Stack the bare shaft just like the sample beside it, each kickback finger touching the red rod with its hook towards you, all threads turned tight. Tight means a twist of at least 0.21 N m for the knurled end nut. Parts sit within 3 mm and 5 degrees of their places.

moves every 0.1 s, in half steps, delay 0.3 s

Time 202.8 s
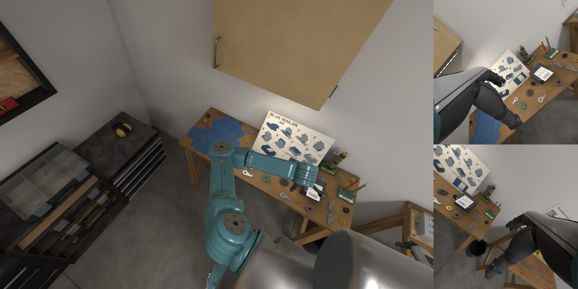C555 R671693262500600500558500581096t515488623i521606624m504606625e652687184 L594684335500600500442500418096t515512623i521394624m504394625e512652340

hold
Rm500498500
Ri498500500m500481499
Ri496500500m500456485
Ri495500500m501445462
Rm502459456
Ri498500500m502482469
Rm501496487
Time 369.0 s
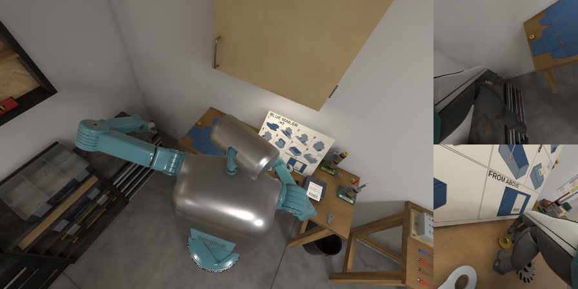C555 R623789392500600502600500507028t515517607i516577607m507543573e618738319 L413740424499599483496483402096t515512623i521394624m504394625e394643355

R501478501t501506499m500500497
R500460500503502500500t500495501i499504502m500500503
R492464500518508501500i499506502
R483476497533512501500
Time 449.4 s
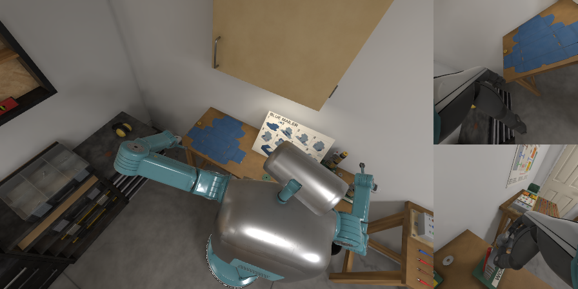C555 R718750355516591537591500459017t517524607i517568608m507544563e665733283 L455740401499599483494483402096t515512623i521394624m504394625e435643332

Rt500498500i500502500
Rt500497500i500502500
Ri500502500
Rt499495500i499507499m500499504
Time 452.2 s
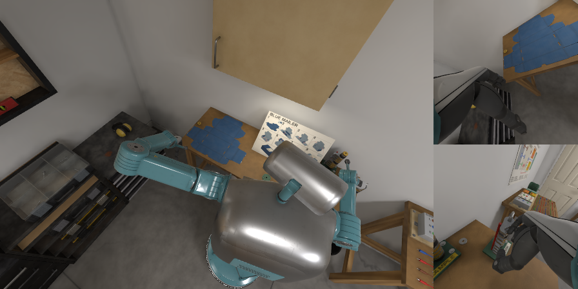C555 R701750359516591537592500460027t516518607i516576607m507544574e660737287 L455740401499599483494483402096t515512623i521394624m504394625e435643332

R474484495496444502500
R470484497497442500500
R469486501497442500500e520470447
R469490504497442500500
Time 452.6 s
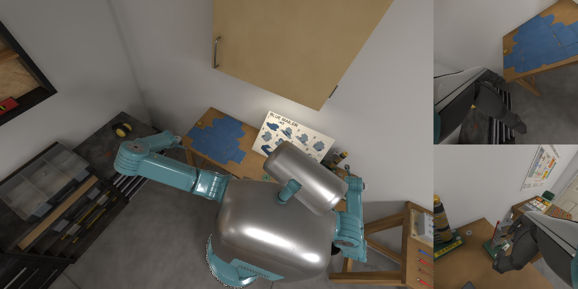C555 R696746356504592538599500489027t517518607i516576608m507544574e663735276 L455740401499599483494483402096t515512623i521394624m504394625e435643332

R469492506497442500500
R468492508497442500500
R466494509497442500500
R468496511499442499500
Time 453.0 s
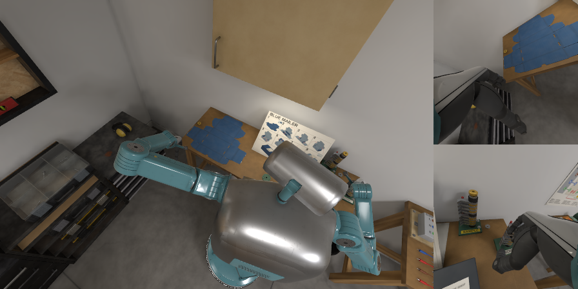C555 R689743356489593534595500532027t516518607i516576608m507544574e666729265 L455740401499599483494483402096t515512623i521394624m504394625e435643332

R468498514499442499500
R466500515499442499500
R466500515499442499500
R468502516499442499500
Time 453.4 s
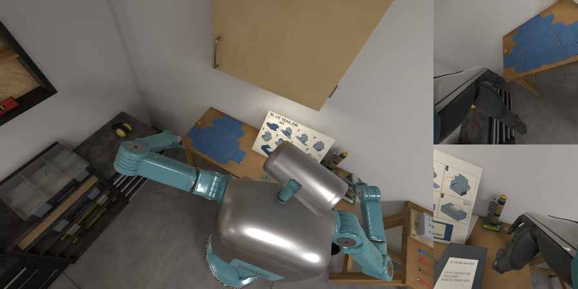C555 R681742358477594525572500569027t516518607i516576608m507544574e671722260 L455740401499599483494483402096t515512623i521394624m504394625e435643332

R468504516499444499500
R467504518500442497500
R465504519500442497500
R467506521500442497500
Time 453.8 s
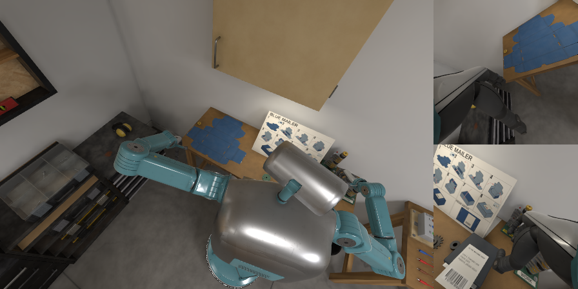C555 R674742361470595511536500593027t516518607i516576608m507544574e677716261 L455740401499599483494483402096t515512623i521394624m504394625e435643332

R467508521500442497500
R467510521501442499500
R465512519501442499500
R464512521501442499500
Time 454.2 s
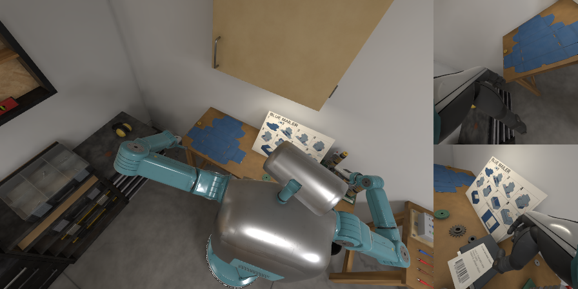C555 R666744364471596498494500600027t516518607i516576608m507544574e682711269 L455740401499599483494483402096t515512623i521394624m504394625e435643332

R465512522503442497500
R467516524503442497500
R467518521503442497500
R467518521503442497500
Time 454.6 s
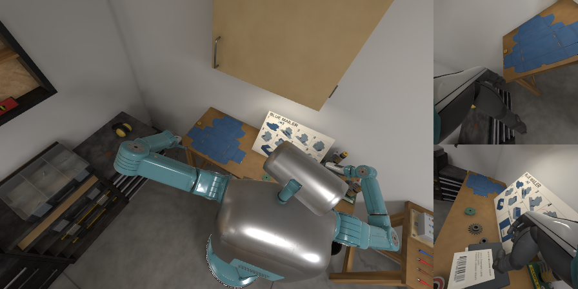C555 R659746368475596487452500588027t516518607i516576608m507544574e682714283 L455740401499599483494483402096t515512623i521394624m504394625e435643332

R468518522503442497500
R467522524503442497500
R468524522503442497500
R469526521503442497500
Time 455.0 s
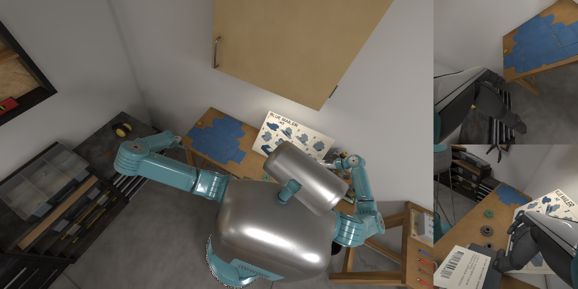C555 R652750373485597480419500559027t516518607i516576608m507544574e678717300 L455740401499599483494483402096t515512623i521394624m504394625e435643332

R471530519503444500500
R471534519503444500500
R475536518504442498500e466482562
R481540515504442498500e468478557
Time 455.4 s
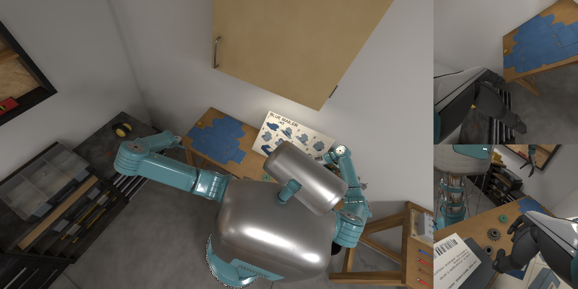C555 R646756377496597477402500519027t516518607i516576608m507544574e671717316 L455740401499599483494483402096t515512623i521394624m504394625e435643332

R485544510503442500500e466478553
R489546506503444500500e463484548
R496542504504446501500
R500536500504456501500
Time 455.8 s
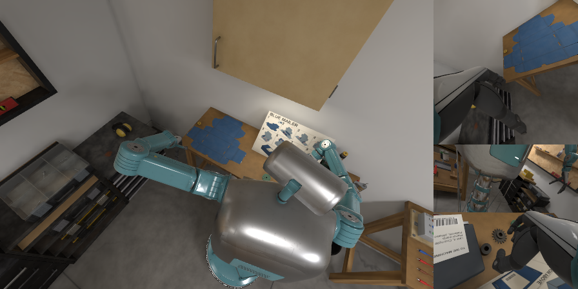C555 R641764381505598479403500476027t516518607i516576608m507544574e664714329 L455740401499599483494483402096t515512623i521394624m504394625e435643332

R503526497503470500500
R503516497501482499500
R501508499500490500500
hold
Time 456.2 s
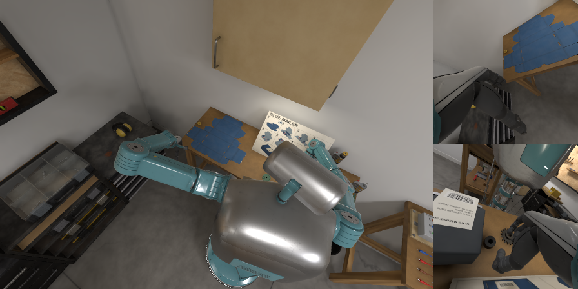C555 R640773381511598484418500443027t516518607i516576608m507544574e656712338 L455740401499599483494483402096t515512623i521394624m504394625e435643332

hold
hold
hold
hold
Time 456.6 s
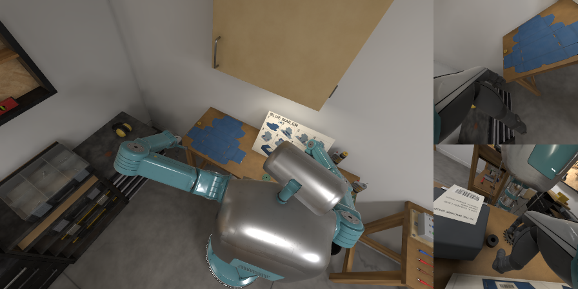C555 R641774381512598485421500438027t516518607i516576608m507544574e654712339 L455740401499599483494483402096t515512623i521394624m504394625e435643332

R500520486
R499538475
R501546470
R501546476
R500540486500502500500
R498530496
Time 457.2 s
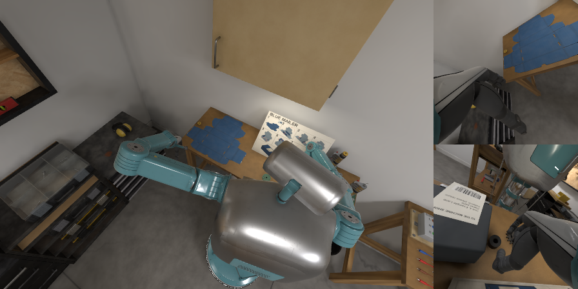C555 R641778378512598485421500438027t516518607i516576608m507544574e655714337 L455740401499599483494483402096t515512623i521394624m504394625e435643332

R499516499
hold
hold
Rt500503499i500497500
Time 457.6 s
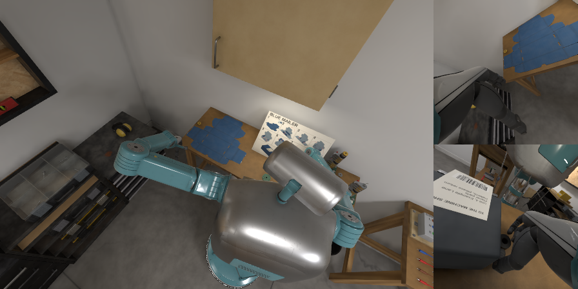C555 R641787375512598485421500439027t516518607i516576608m507544574e654718335 L455740401499599483494483402096t515512623i521394624m504394625e435643332

Rt500505499i500495500
hold
Rt500503500i500495500
Ri500495500
Ri500495500
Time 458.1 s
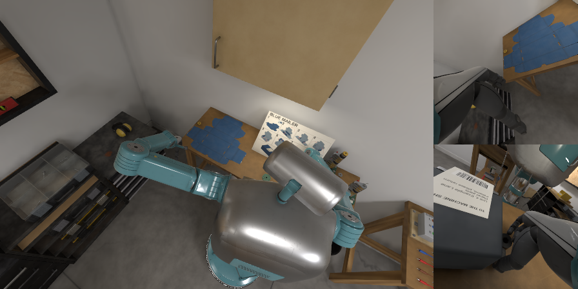C555 R640787375512598485421500439023t517521606i516573608m507544574e654718335 L455740401499599483494483402096t515512623i521394624m504394625e435643332

Rt500499500i500499500
Rt501503499i501497498m500500499
Rt501508498i501493497m500500497
Rt501511497i502490496
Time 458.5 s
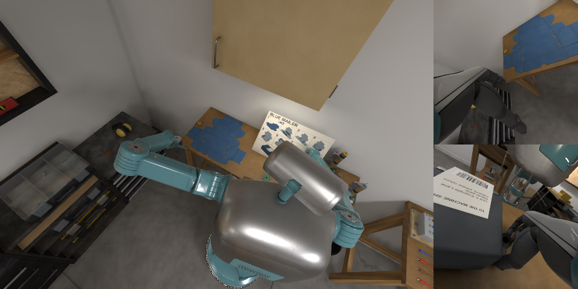C555 R640787375512598485421500439018t516523606i517568608m507544574e654718335 L455740401499599483494483402096t515512623i521394624m504394625e435643332

Rm500500497
Rt501512496i502488495m500500497
Rm500500497
Ri502488495m500500497
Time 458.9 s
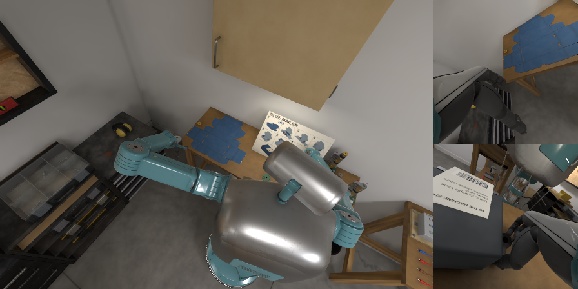C555 R641787375512598485421500439016t517524606i517567607m507544571e654718335 L455740401499599483494483402096t515512623i521394624m504394625e435643332

Rm500500497
hold
R500492500m500500497
R499484499
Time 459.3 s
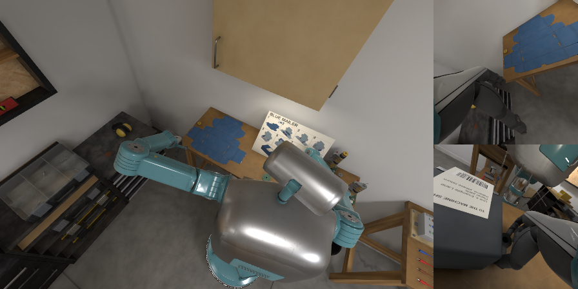C555 R641787375512598485421500439016t517525607i517567608m507544568e654718335 L455740401499599483494483402096t515512623i521394624m504394625e435643332

R486472495500508500500
R469460490500520500500m500501498
R453436480500532500500
R441416472499542501500e548506446
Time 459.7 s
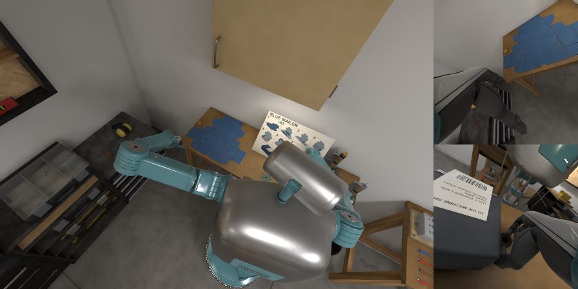C555 R640785375512598485421500439016t517525607i517567608m507544564e655718334 L455740401499599483494483402096t515512623i521394624m504394625e435643332

R444400466499548501500e549498445
R455392463499548501500
R476388461499548501500
R498386462499550501500
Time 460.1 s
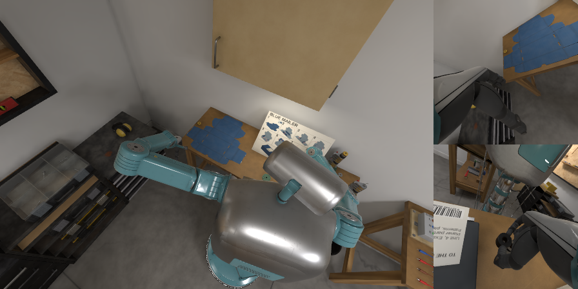C555 R631772371509598483409501457016t517525607i517567608m507545563e663719325 L455740401499599483494483402096t515512623i521394624m504394625e435643332

R527388465499550504500
R554398466499550504500
R578412470499550501500
R596424475499548501500
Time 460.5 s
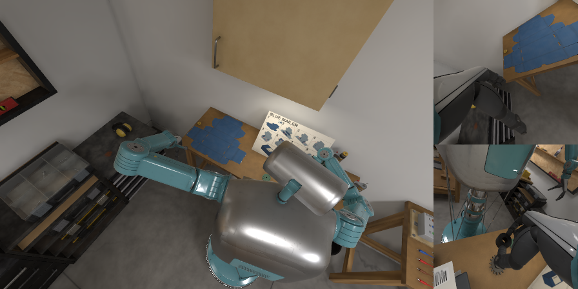C555 R625748363503598482400502492016t517525607i517567608m507545563e673716313 L455740401499599483494483402096t515512623i521394624m504394625e435643332

R608440482499548501500
R616454486499548501500
R620466487499548501500
R623476490500548500500
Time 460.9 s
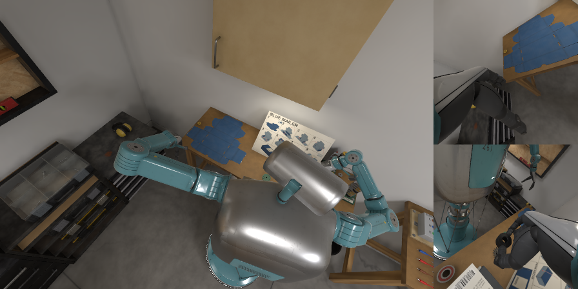C555 R640729356495598482404500529016t517525607i517567608m507545563e685705297 L455740401499599483494483402096t515512623i521394624m504394625e435643332

R624486494499548499500
R624496497499548499500e507450457
R626506498500548497500e505458469
R626512501501550499500
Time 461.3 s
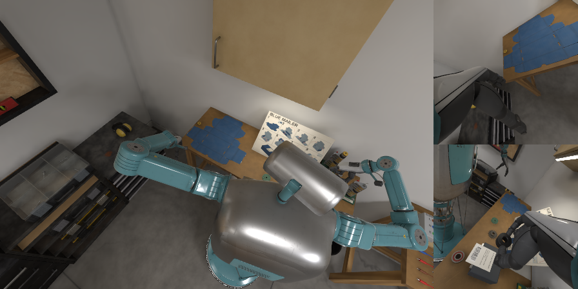C555 R665721353488598485421499561016t517525607i517567608m507545563e691693280 L455740401499599483494483402096t515512623i521394624m504394625e435643332

R623524504501550499500
R620534507500548497500
R612544510499546499500
R602550511499544499500
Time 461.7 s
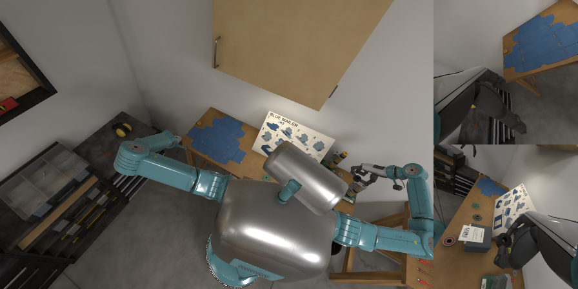C555 R692721353483598490448500585016t517525607i517567608m507545563e692685273 L455740401499599483494483402096t515512623i521394624m504394625e435643332

R580548512499536499500
R554540510500526497500
R529526508500516497500
R514512505
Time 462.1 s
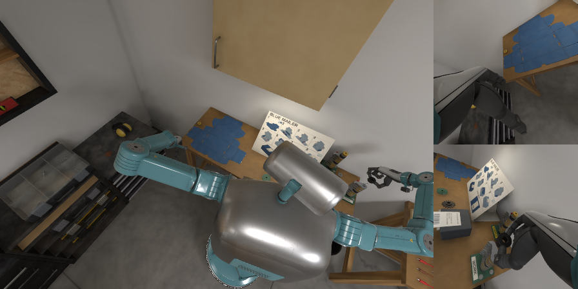C555 R717730355480598496481500598016t517525607i517567608m507545563e691690277 L455740401499599483494483402096t515512623i521394624m504394625e435643332

R504504504
hold
hold
R499502499500502500500
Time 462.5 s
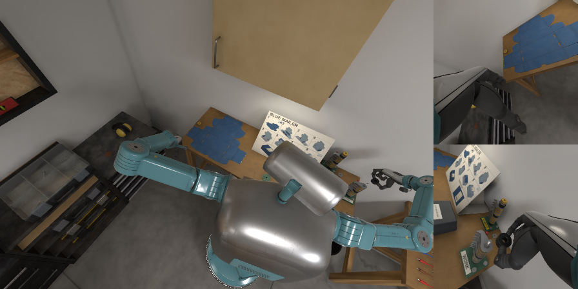C555 R725735356481598499494500600016t517525607i517567608m507545563e691693281 L455740401499599483494483402096t515512623i521394624m504394625e435643332

hold
R500500500
hold
hold
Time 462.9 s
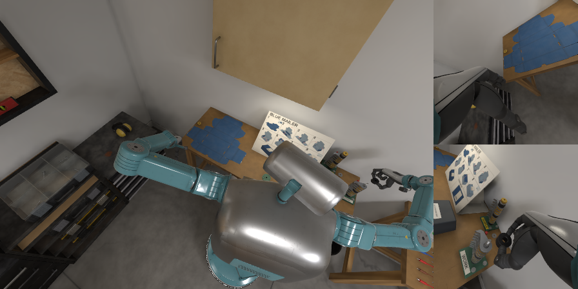C555 R725736356481598499494500600016t517525607i517567608m507545563e691693281 L455740401499599483494483402096t515512623i521394624m504394625e435643332

R480506498
R462514494
R467524494
R483530498
